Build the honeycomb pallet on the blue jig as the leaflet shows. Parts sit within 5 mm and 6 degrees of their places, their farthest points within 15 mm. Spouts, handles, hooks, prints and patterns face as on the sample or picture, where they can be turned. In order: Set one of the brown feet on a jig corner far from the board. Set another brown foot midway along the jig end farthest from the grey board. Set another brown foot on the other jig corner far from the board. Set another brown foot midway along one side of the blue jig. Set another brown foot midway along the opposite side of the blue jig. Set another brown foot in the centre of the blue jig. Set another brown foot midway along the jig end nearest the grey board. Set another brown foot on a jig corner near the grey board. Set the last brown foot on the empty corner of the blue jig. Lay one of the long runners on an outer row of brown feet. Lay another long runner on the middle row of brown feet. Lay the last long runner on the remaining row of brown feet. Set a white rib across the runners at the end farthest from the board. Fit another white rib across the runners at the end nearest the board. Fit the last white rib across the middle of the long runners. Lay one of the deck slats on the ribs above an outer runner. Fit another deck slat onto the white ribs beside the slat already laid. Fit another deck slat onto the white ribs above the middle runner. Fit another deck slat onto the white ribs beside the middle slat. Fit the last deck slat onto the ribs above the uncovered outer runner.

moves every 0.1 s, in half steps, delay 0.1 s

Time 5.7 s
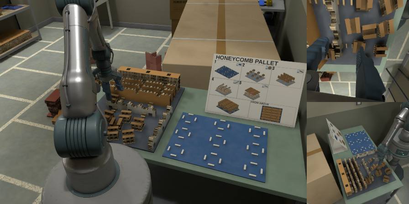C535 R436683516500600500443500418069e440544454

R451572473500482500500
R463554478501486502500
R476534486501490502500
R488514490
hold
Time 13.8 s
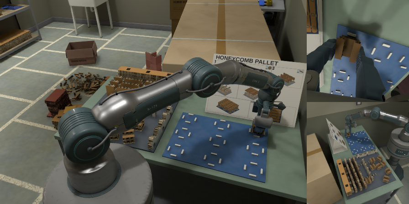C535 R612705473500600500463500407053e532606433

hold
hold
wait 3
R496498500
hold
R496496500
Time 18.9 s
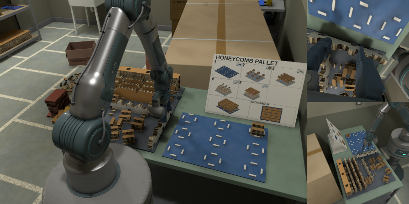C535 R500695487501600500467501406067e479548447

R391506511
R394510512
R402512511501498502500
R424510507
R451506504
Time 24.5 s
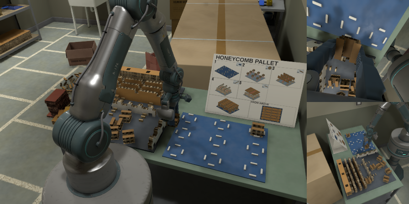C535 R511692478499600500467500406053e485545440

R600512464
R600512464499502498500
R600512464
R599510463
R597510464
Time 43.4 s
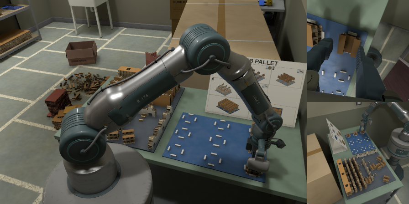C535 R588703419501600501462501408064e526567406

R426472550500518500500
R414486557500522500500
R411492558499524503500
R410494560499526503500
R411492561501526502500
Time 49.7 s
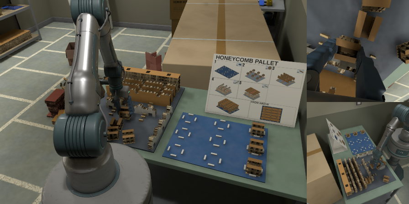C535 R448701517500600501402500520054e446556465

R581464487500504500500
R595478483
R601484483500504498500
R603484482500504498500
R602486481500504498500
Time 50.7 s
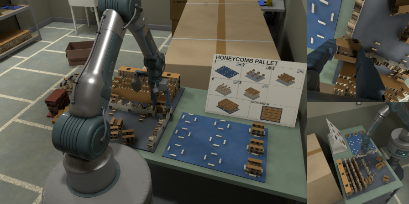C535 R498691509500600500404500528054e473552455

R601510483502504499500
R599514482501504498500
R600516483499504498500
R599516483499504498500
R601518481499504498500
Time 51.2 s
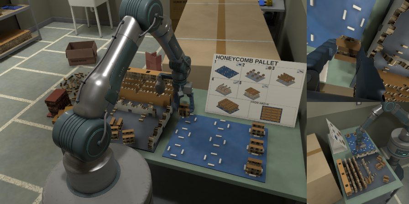C535 R526694505500600500405500531054e489559453

R599516481501506497500
R600516482
R600516483501504497500
R596518484499504498500
R588520484500504500500
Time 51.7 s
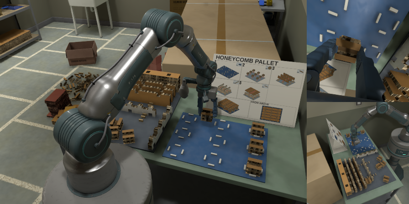C535 R553699501500600500406500535054e504571450

R566520487
R544520491501502497500
R520516496
R505512496
R499504498
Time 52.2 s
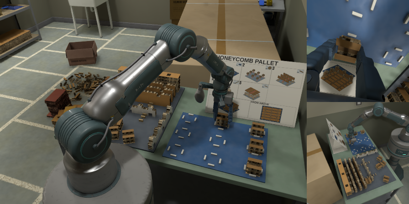C535 R569706498500600500407500537054e513582449

hold
hold
hold
R499500498
R499504498
R499510498
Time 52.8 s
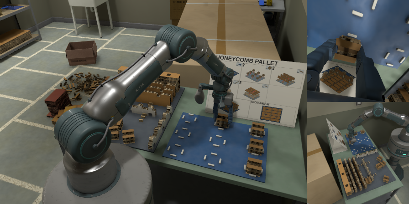C535 R569707498500600500407500537054e513582449

R499512498
R499510496
R499506496
R499502498
hold
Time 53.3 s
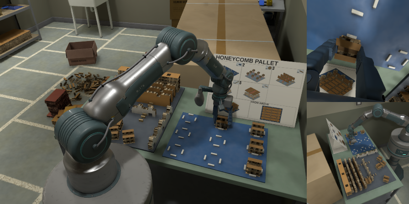C535 R569710498501600500407500537054e514584450

hold
hold
R499498496501500502510
hold
R499498498500500500500
R499498498
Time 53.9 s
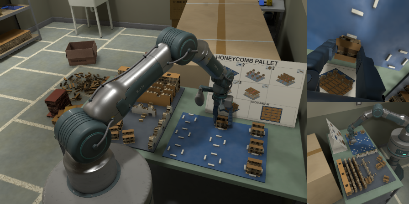C535 R569710498500600500407500537058e514585450

hold
hold
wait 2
R497492499
R497486499
R495472498
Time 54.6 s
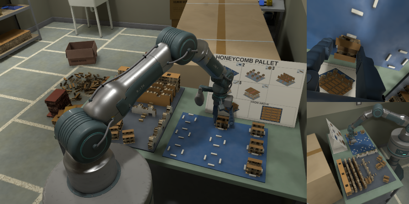C535 R569709499500600500407500537064e514585450

R490458497499502498500
R472454494499508498500
R449460493500514500500
R425472489501520502500
R407482486501524502500
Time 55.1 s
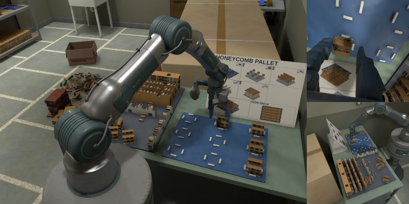C535 R563701498501600500409501542064e509575449

R400488485500528500500
R397488486500528500503
R396488485498528501500
R396488485500528503500
R396488485501528502500
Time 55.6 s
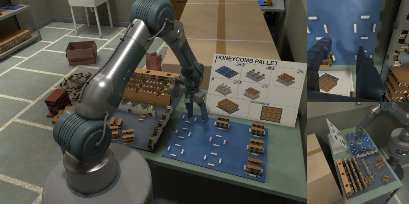C535 R534697494501600500425501566067e496560449

R397488483501528501500
R398488485499528501500
R398490486499528502500
R397494486500528503500
R397496484500528503500
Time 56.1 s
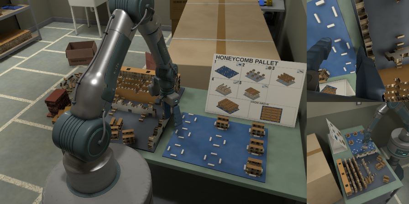C535 R506695491501600500445501583067e481550449

R397500483500528500500
R397504484500528500500
R398506486501528503500
R400508486501528503500
R403508487499528502500
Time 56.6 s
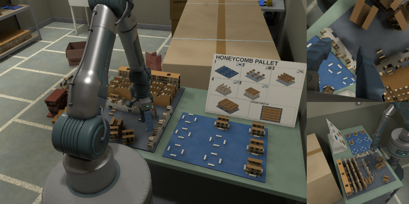C535 R478697487501600500469500595067e466545451

R408508487499524502500
R431506489501518502500
R457502491502512502500
R481500495500506502500
R494498497500502500500
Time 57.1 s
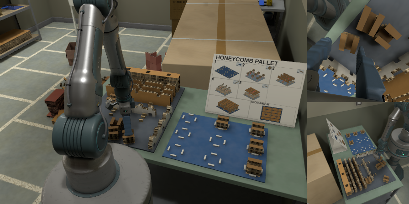C535 R459699485500600500486500599067e454545453

hold
hold
hold
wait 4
R498498500
hold
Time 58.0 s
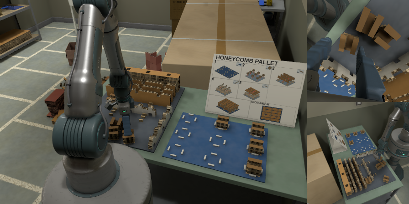C535 R459699485500600500486500599067e454545453

hold
R500496498
hold
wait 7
R501504496
R501512496
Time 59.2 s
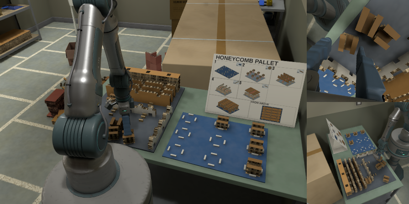C535 R459699485500600500486500599067e454545453

R501522496
R501530496
R499534496
R499532494
R501522494
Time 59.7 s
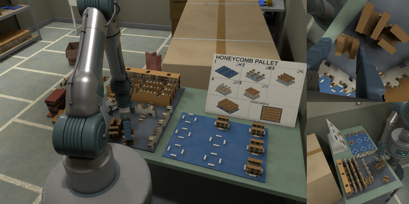C535 R459707485500600500486500599067e455550459

R501510494
hold
hold
R498498498500502500482
hold
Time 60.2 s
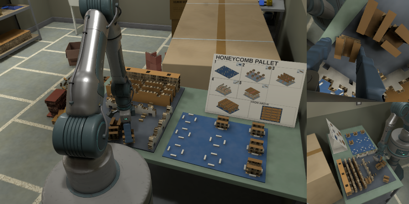C535 R459709484500600500486500599067e455553461

R500498498
hold
hold
hold
R498498498502500500493
R498498498502500500504
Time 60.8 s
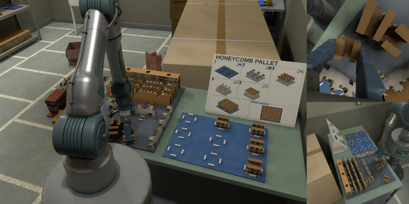C535 R459709484500600500487500599054e455553461

hold
R500498498500500500500
hold
hold
hold
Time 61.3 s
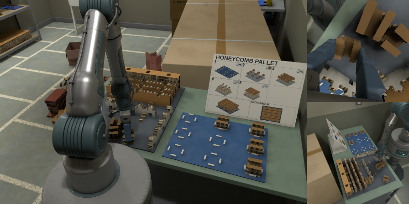C535 R459709484500600500487500599053e455553461

R498490498
R501478496
R507460495
R519446490500504500500
R541442481500508500500
R564446471500510500500
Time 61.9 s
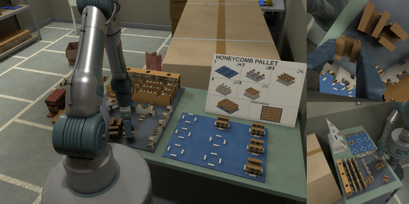C535 R460703484500600501487499599053e456547455

R582456466500512500500
R589466463498514500500
R594476462498514498500
R595486461498514498500
R596494461500516498500
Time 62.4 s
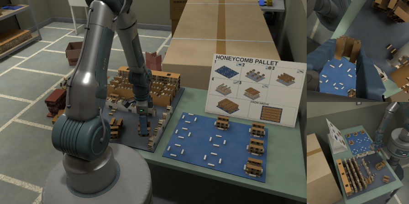C535 R480692476499600501498499600053e468539442

R597500460500516498500
R598508461500514498500
R597514460498514498500
R598518461498514498500
R598520461500516498500
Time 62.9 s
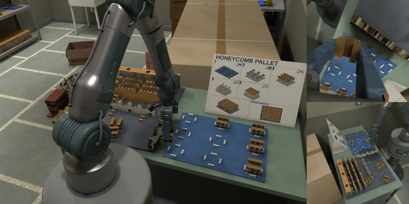C535 R509692465499600500513500599053e484542435

R597522460500516498500
R596520459500514498500
R596520460500514498500
R595522461500514498500
R592522464499514498500
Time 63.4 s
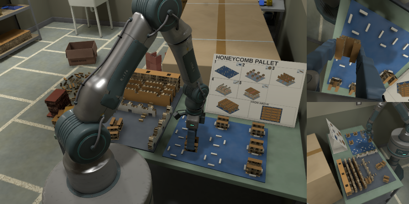C535 R535698455499600500527500596053e501549429

R586522467499514498500
R565524474499510498500
R541524483499506498500
R518518491
R505512496
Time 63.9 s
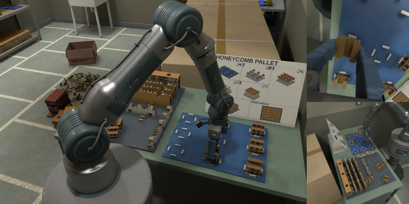C535 R554704447499600500536500593053e513558425

R499506498
hold
R498498501
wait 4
R496498500
hold
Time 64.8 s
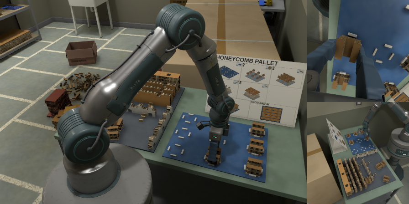C535 R556707447500600500537500593053e514560425

hold
hold
R500500500500502500500
R499504498
R497510499
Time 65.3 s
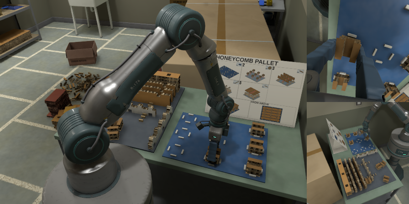C535 R556707447500600500538500593053e514560425

R497512499
R497512499
R499508498
hold
hold
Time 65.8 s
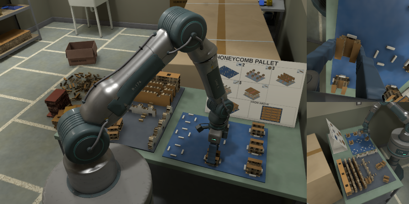C535 R555710447500600500538500593053e516562426

R500498500500500500510
hold
hold
R497498499
hold
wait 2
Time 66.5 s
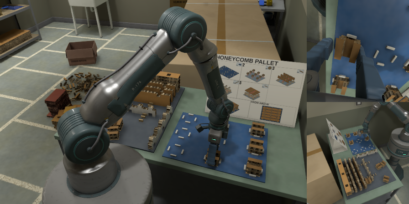C535 R555710447500600500538500593064e516562426

R500492500
R498486501
R496470502
R491458504500496500500
R474456511500490500500
R456464520500482500500
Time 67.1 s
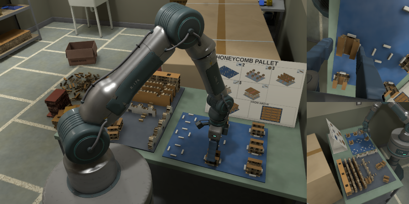C535 R555705448500600500537500593064e513558425

R436474528500472500500
R421484534500466500500
R413488539500464500500
R412490539500464502503
R412490539500464502500
